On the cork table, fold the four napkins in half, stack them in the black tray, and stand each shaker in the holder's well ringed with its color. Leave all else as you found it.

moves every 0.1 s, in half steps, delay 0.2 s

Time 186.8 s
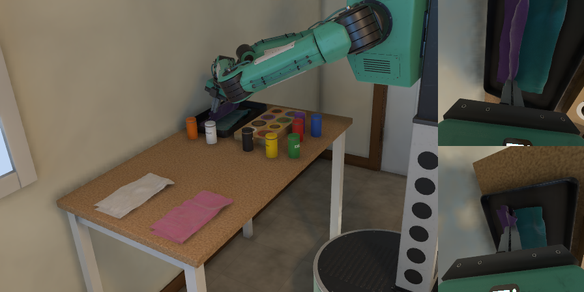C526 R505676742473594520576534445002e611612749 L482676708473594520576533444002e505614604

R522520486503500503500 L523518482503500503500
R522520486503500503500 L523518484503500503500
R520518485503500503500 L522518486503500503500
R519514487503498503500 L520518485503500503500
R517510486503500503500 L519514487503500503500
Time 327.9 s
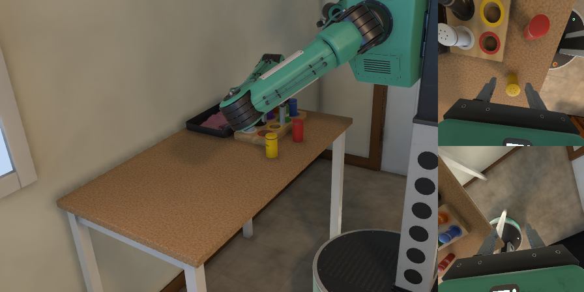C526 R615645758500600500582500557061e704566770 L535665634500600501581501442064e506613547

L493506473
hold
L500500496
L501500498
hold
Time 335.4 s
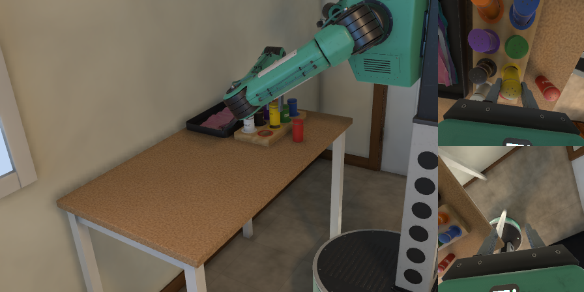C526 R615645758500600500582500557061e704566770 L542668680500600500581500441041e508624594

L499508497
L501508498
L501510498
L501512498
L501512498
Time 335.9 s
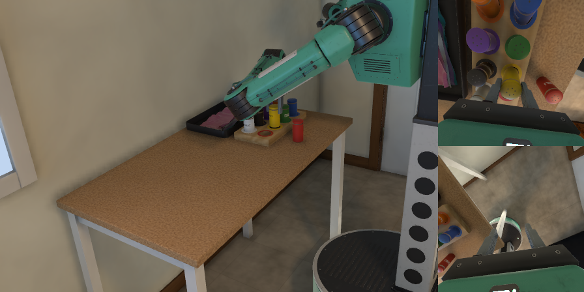C526 R615645758500600500582500557061e704566770 L542671681500600500581500441041e509625594

L501514498
L499514497
L499512497
L499508497
L502506496
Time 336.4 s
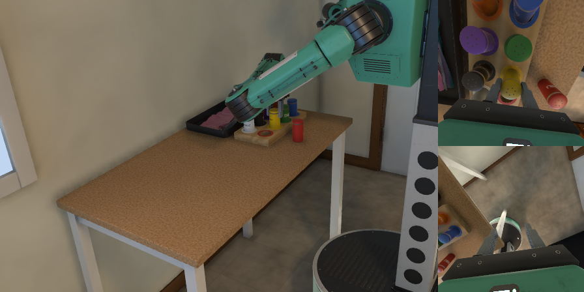C526 R615645758500600500582500557061e704566770 L542675681500600500581500441041e509626593

hold
hold
hold
L501500498500500500511
hold
hold
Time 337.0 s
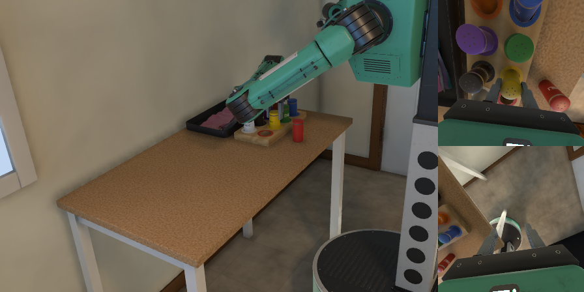C526 R615645758500600500582500557061e704566770 L542676680500600500581500441044e510626593

hold
L501494498
L501486498
L499474497
L500460496
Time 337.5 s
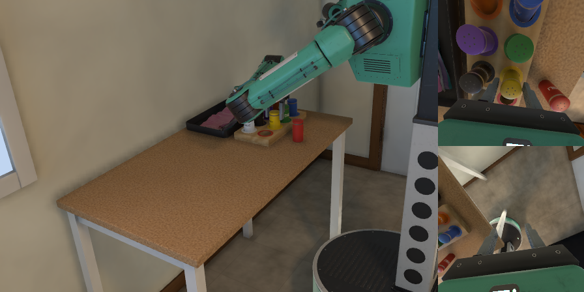C526 R615645758500600500582500557061e704566770 L542675681500600500581500441052e510626593

L500450496
L501446498e486476511
L502458496e489478510
L501478498
hold
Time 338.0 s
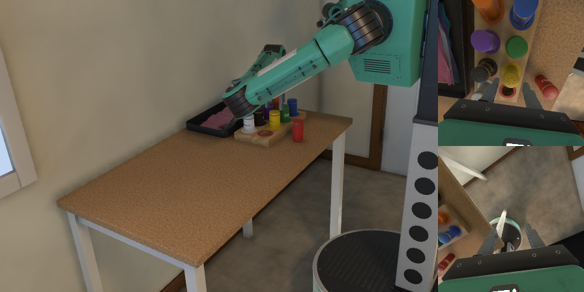C526 R615645758500600500582500557061e704566770 L542664680500600500581500441052e507621595

hold
hold
L507496490500498500503
L515492481500498500506
L527488470
L533486460502500501503e492492483
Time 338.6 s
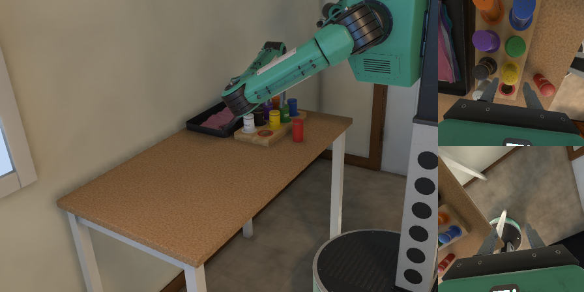C526 R615645758500600500582500557061e704566770 L544662678500600500581500442058e507621594

L538486455e490490482
L539490458
L539500458
L539512458500500500503
L538522455
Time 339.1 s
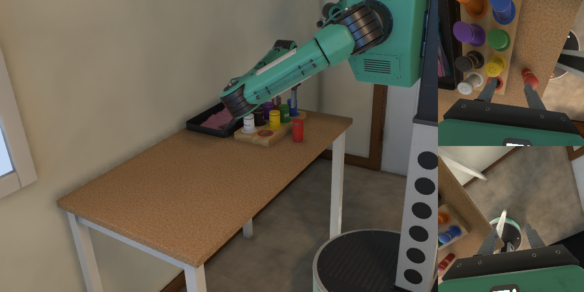C526 R615645758500600500582500557061e704566770 L553660669500600501581501442061e506621590

L537524457
L530522467
L521516477
L510508487
hold
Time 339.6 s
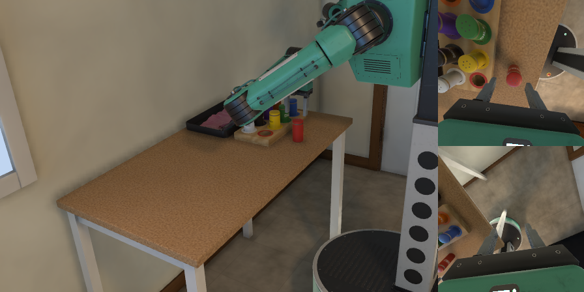C526 R615645758500600500582500557061e704566770 L562666659499600501581501442064e508626585

hold
L502506495
L503512493
L502518490498502499500
L501522492
L502524495
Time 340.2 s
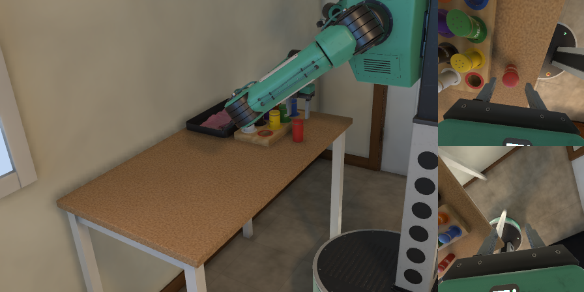C526 R615645758500600500582500557061e704566770 L562668659500600500581501441064e509627583

L502526496
L501528498
L501528498
L501522498
L499514497
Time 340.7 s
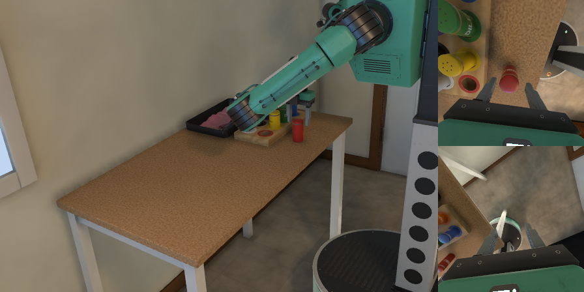C526 R615645758500600500582500557061e704566770 L563676658500600500581500441064e510629581

L499506497
hold
hold
L501500498500500500495
hold
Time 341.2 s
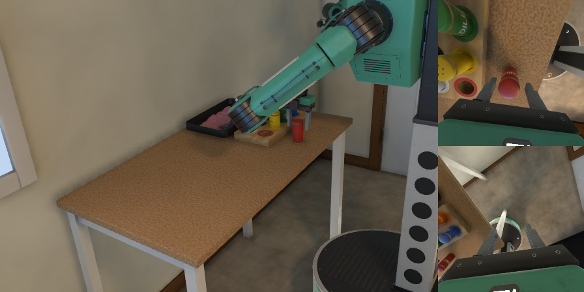C526 R615645758500600500582500557061e704566770 L563678658500600500581500441064e511630581

L502498496500500500495
L502498496500500500495
L501498498500500500495
L501500498500500500495
L499498497502500501495
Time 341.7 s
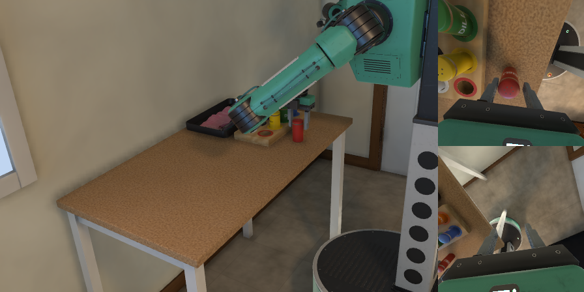C526 R615645758500600500582500557061e704566770 L563678658500600499581500441051e511630581

L499498497502500501495
L501498498500500500495
L501500498500500500495
L501500498500500500495
hold
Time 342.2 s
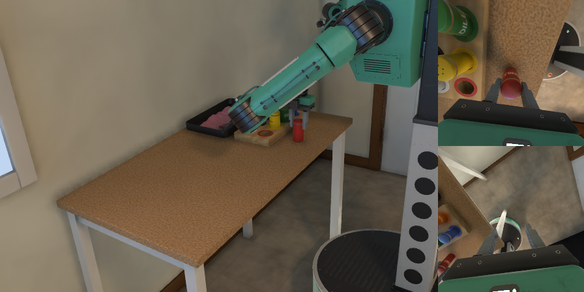C526 R615645758500600500582500557061e704566770 L563678658500600500581500441042e511630581

L502498496501500498495
hold
L499498497500500500500
L499498497
hold
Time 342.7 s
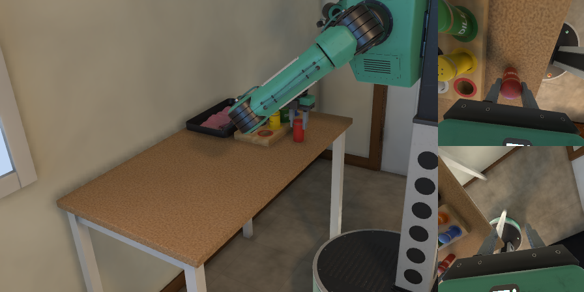C526 R615645758500600500582500557061e704566770 L563678658500600500581500441042e511630581

L501492498
L501482498
L499468497
L497454497
L496452498
L496460500
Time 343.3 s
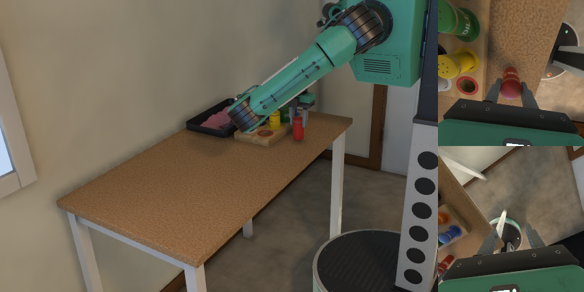C526 R615645758500600500582500557061e704566770 L562674658500600500581500441042e509628582

L489474500
L478488501
L461496504
L443496510
L431496513
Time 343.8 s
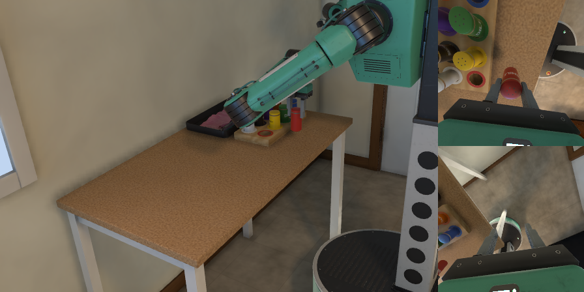C526 R615645758500600500582500557061e704566770 L559667659500600500581500441042e507625581

L422498513
L421498515
L427498511
L441498509501498503500
L457496507
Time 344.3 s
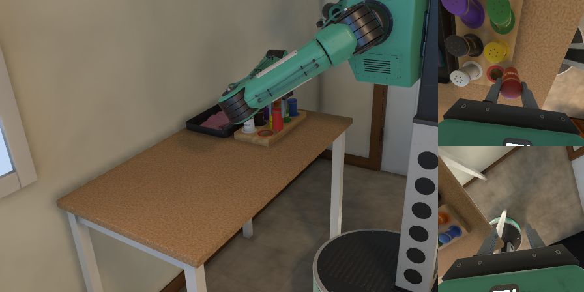C526 R615645758500600500582500557061e704566770 L539666663501600500581499441042e503619576

L474498504
L491504500
L499506497
L502508496
hold
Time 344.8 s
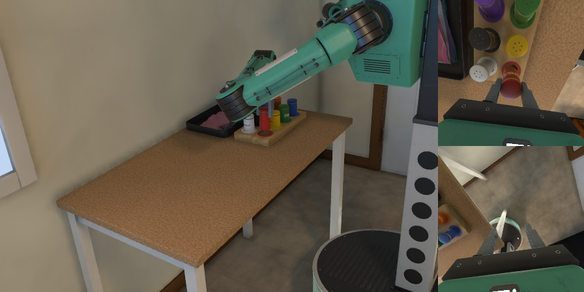C526 R615645758500600500582500557061e704566770 L531667665499600500581501442042e503617576

hold
L501498498
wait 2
L501500498
L501502498
L503506499
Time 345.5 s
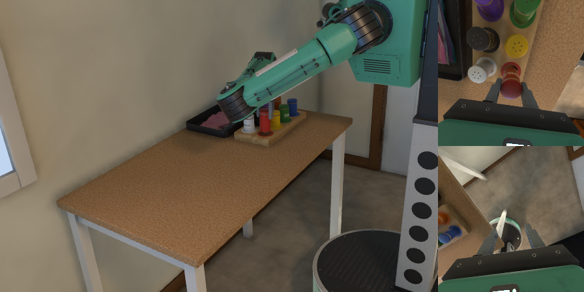C526 R615645758500600500582500557061e704566770 L531668665499600500581501442042e503618575

L503506499
L501508498
L501510498
L501510498
L501510498
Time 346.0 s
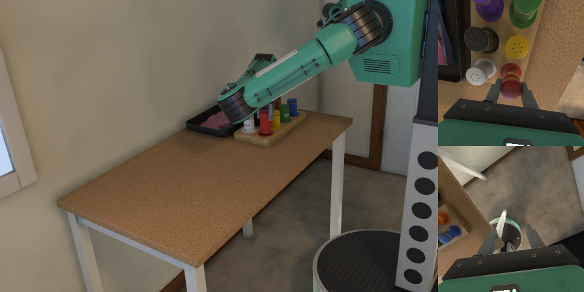C526 R615645758500600500582500557061e704566770 L531671665499600500581501442042e504619576

L501512498
L501514498
L499514497
L500514496
L502510496
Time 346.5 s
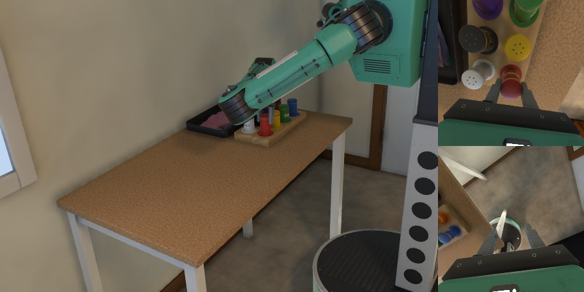C526 R615645758500600500582500557061e704566770 L531674665499600500581501442042e504620575

L501506498
L501502498
hold
hold
hold
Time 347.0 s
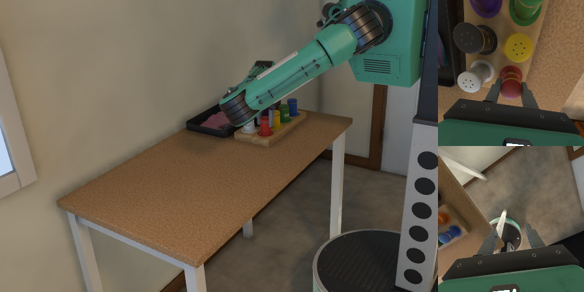C526 R615645758500600500582500557061e704566770 L531676665499600500581501442042e505621575

L501498498500500500511
hold
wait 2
L499494497
L499484497
L502470496
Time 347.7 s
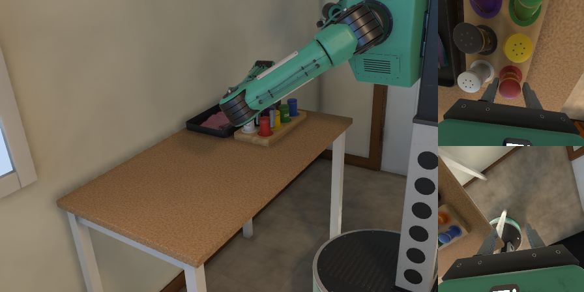C526 R615645758500600500582500557061e704566770 L531676665499600500581500442053e505621575

L502458496
L501450498e486474507
L501446498e486474507
L497446497501500498509
L494450495504500495500
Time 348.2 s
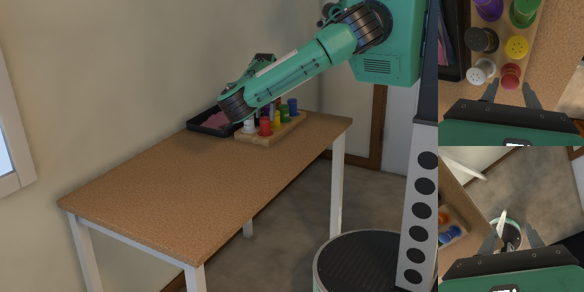C526 R615645758500600500582500557061e704566770 L532665665499600500581501442053e502616576

L485452493506500496508
L476454489507500494500
L466452487507500494509
L461454485507500494500
L459456484508500497509
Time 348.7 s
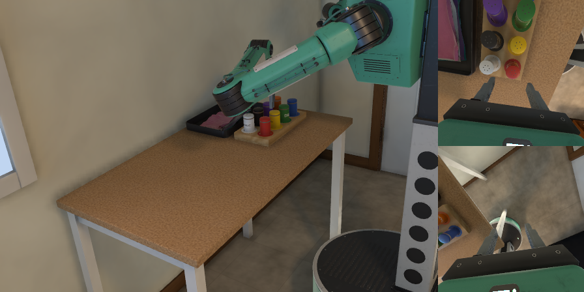C526 R615645758500600500582500557061e704566770 L526652663504600505581500442079e500610571

L458460481508500497500
L454464479507502494506
L447468476508500493500
L437470469508500493505
L430472464509500495500
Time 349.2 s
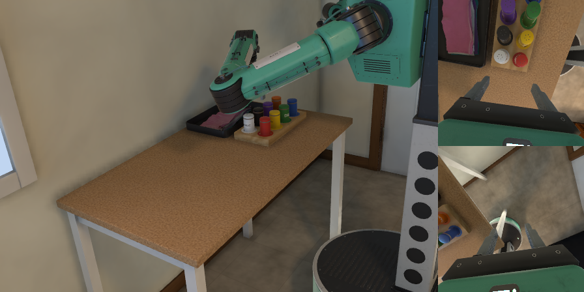C526 R615645758500600500582500557061e704566770 L514642659508599512581500441094e499604561

L426474465509500495506
L430478464509500495500
L441482469510500493505
L459486479508500493500
L475492487506500496500
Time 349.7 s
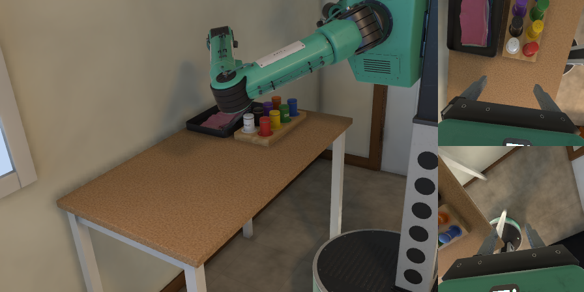C526 R615645758500600500582500557061e704566770 L497636651513597520581501441110e500599548

hold
hold
L503498499
hold
hold
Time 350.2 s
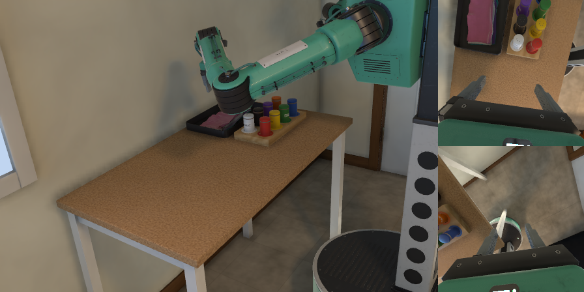C526 R615645758500600500582500557061e704566770 L492635649516596523581501441110e501599545

hold
hold
hold
hold
hold
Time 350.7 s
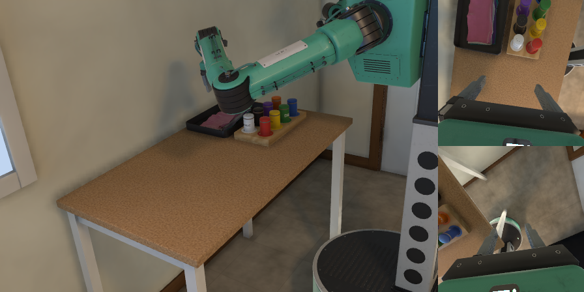C526 R615645758500600500582500557061e704566770 L492635649516596523581501441110e501599546

hold
hold
hold
hold
hold
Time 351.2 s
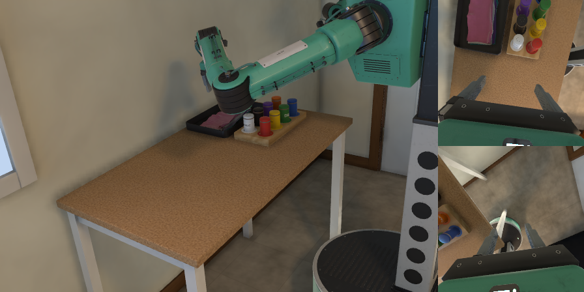C526 R615645758500600500582500557061e704566770 L492635649516596523581501441110e501599546

done
